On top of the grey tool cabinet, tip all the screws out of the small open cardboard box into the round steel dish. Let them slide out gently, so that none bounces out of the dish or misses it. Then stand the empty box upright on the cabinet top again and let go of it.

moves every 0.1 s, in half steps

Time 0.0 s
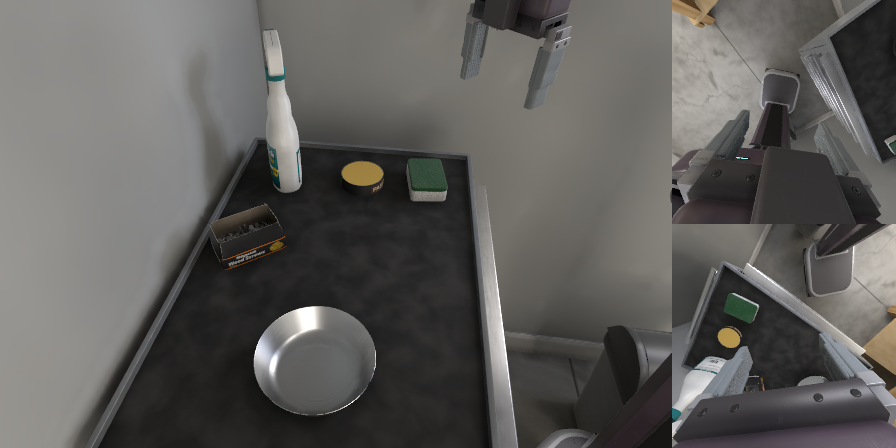C543 R552570386500600500559500419094e591462358 L586564278501600500442501581094e639462273

R501498498 L501500498
R499500502502496501500
R487506513507484504500
R467518536515464506500 L503498499
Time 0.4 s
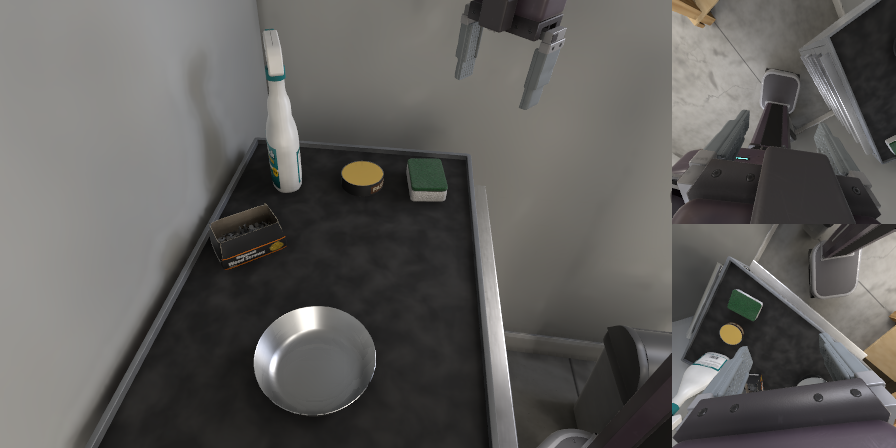C543 R551570387499600502563502422094e590462358 L586564278501600500442501581094e639462273

R440530558524440510500
R411540568533416515500
R382548570540394519500e421532546 Le500502500
R361554555546378520500e412544550
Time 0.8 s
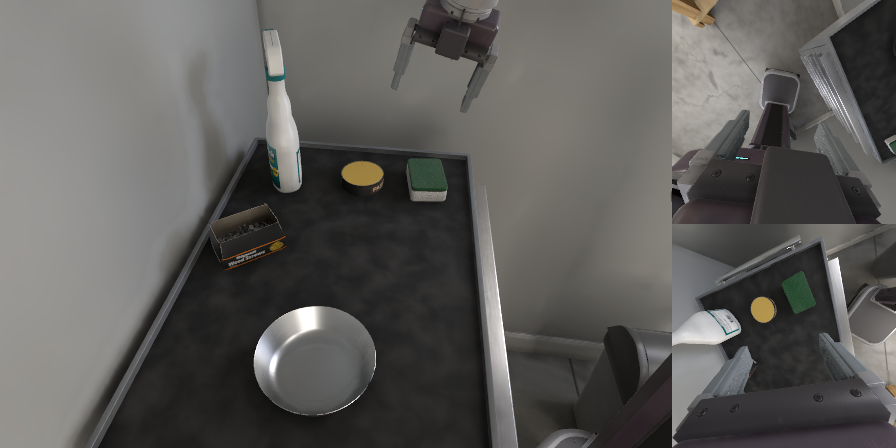C543 R529580402480596520596524484094e577468367 L586564278501600500442501581094e639462273

R345558526548368524500e409560548
R342560492548362529500e411572545
R352556459548364533500e414576542 Le497500501
R375550428543374537500e426580535
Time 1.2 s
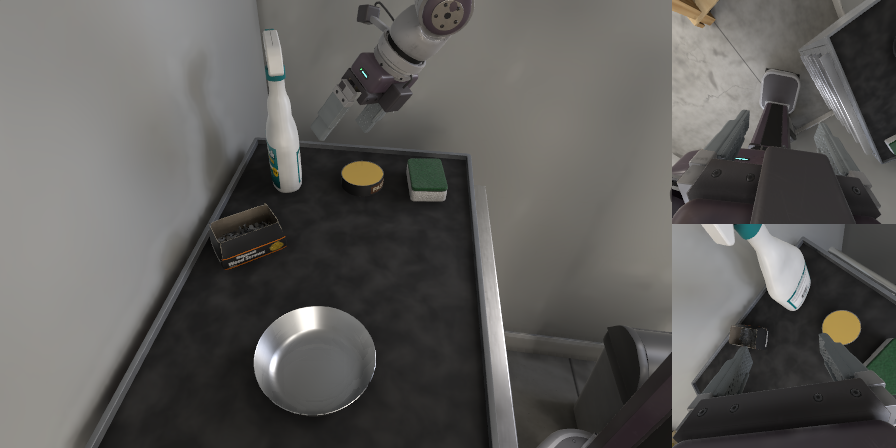C543 R496594398443581511556529578094e558482376 L586564278501600500442501581094e639462273

R404546411537388540500e437580528
R434536407529408541500e447574522 Le500502500
R459524420521430536500e460560516
R480514439512452526500e475544511
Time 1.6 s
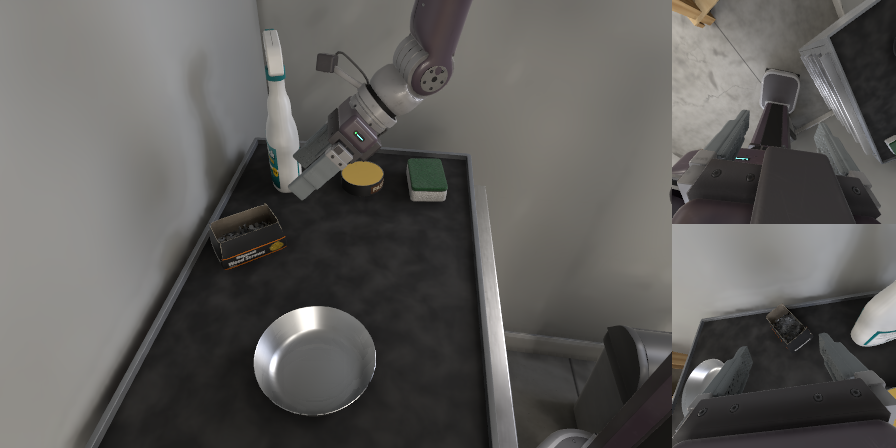C543 R483601382426566486498518598094e546497380 L586564278501600500442501581094e639462273

R493506465505476515500e489524507
Re495510504
R502498497501498503500
hold
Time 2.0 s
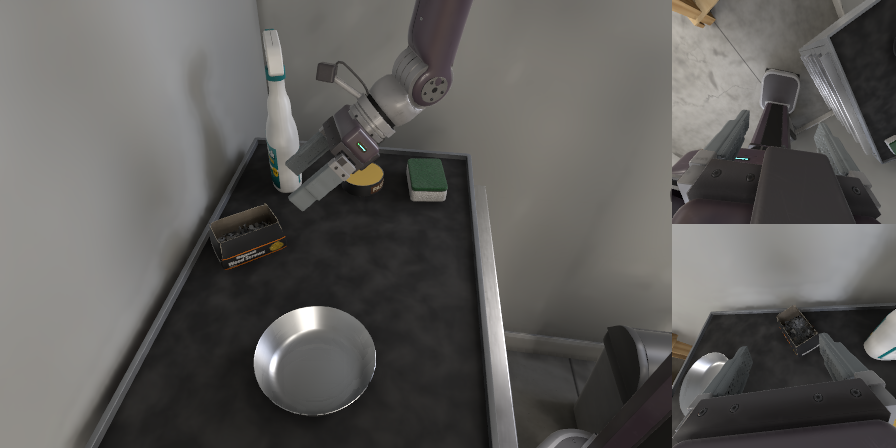C543 R482602378424562480486515598094e544500381 L586564278501600500442501581094e639462273

hold
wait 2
R505496499
R505494499
hold
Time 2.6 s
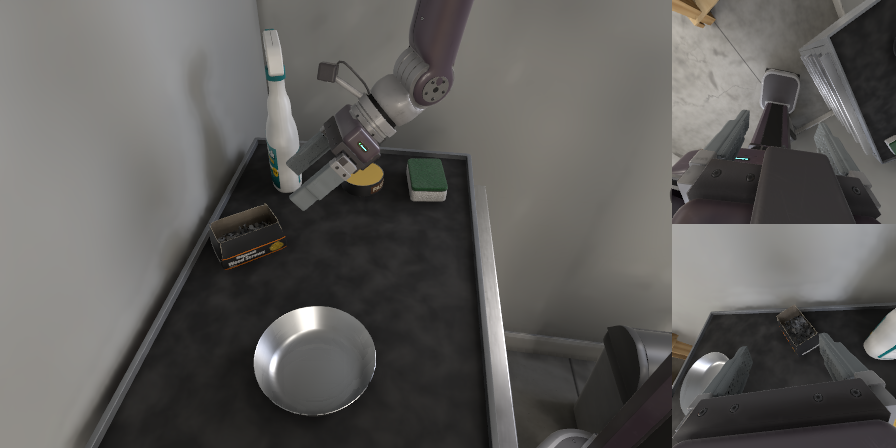C543 R482602378424562480486515598094e545500381 L586564278501600500442501581094e639462273

hold
R494508506499498502500
R486518515501494505500
R479524520503486514500
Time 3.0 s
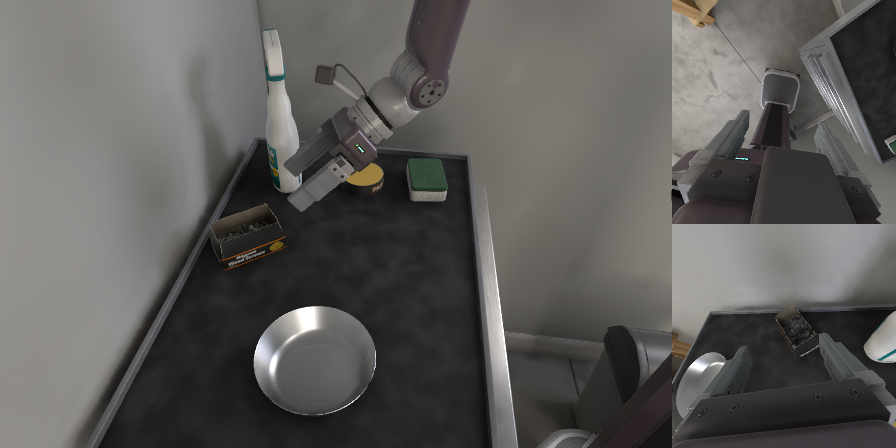C543 R481604379424561478484515598094e544503383 L586564278501600500442501581094e639462273

R473528521505478519500
R473530519506474522500
R476528513505472524500
R474530505505472524500
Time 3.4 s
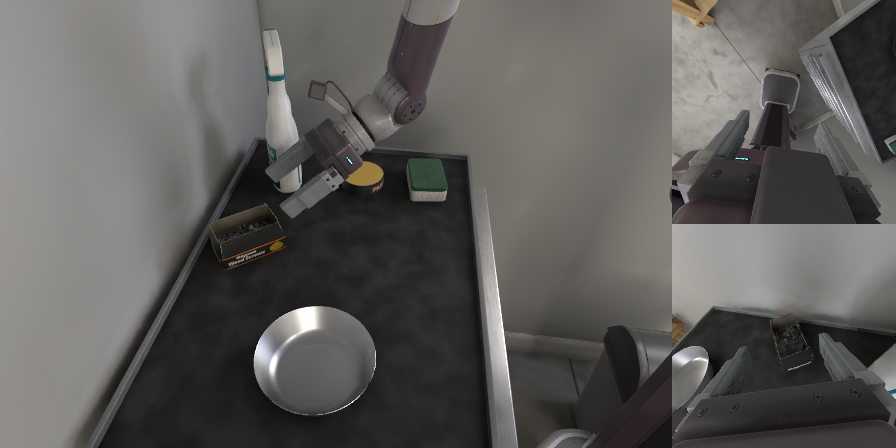C543 R474611383420549465464507593094e542518390 L586564278501600500442501581094e639462273

R468536495505476524500
R461546484504484516500
R456554476502490508496
R457550474
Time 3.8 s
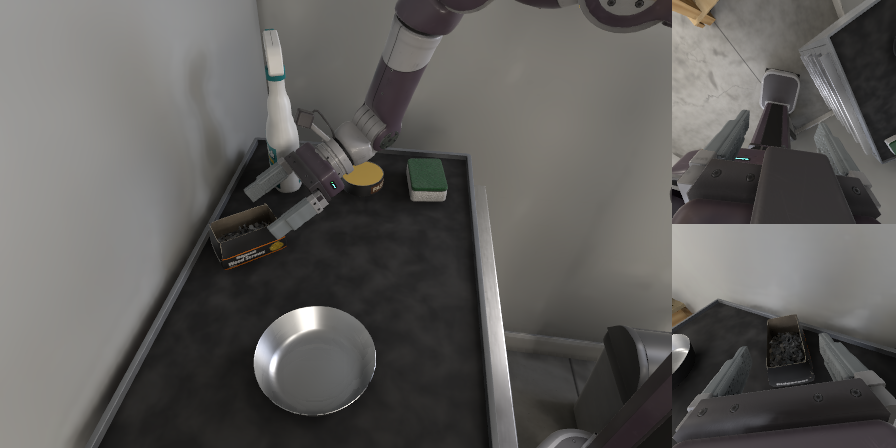C543 R467619381420541456452501588094e539535391 L586564278501600500442501581094e639462273

R465540477501500503496
R477524484
R489512491500502500496
R497502498
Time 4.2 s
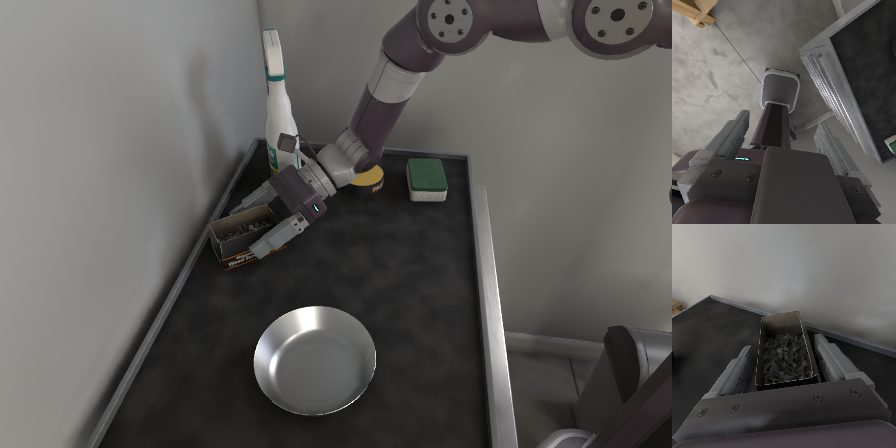C543 R460628377420541455451500587082e537544387 L586564278501600500442501581094e639462273

hold
hold
hold
R501498498500500500496
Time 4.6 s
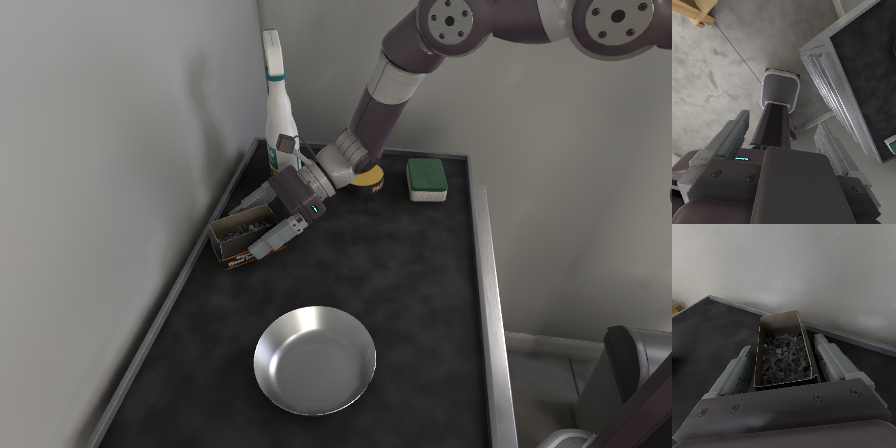C543 R460628377420541455451501587082e536544387 L586564278501600500442501581094e639462273

hold
R504498498500500500496
hold
R503498499500500500496
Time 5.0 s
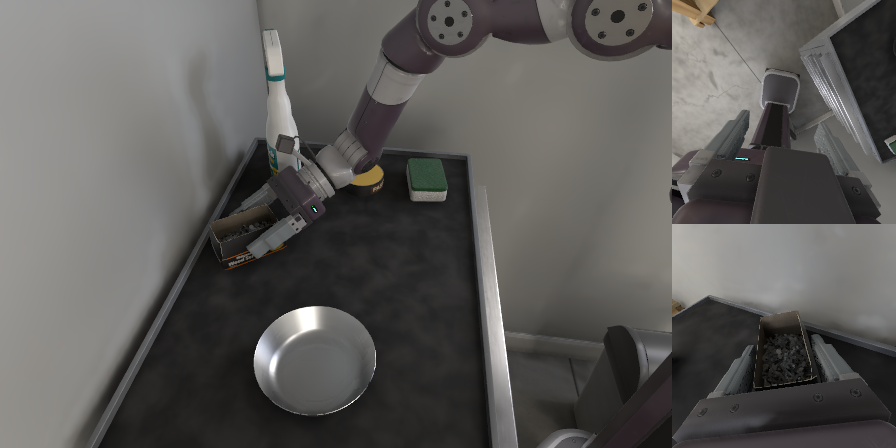C543 R460628377420541455451501587074e536544387 L586564278501600500442501581094e639462273

hold
R503498499500500500496
hold
hold
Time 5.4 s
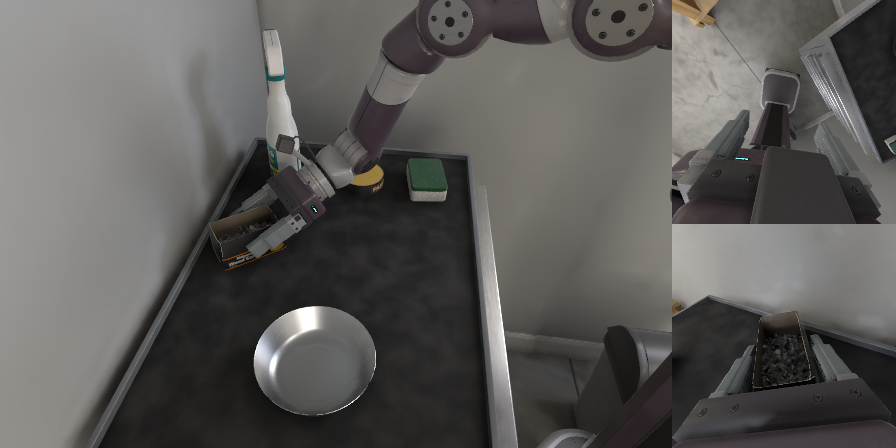C543 R460628377420541455451501587071e536544387 L586564278501600500442501581094e639462273

hold
R504486498
R506470494
R511444486497502498500 L504498498
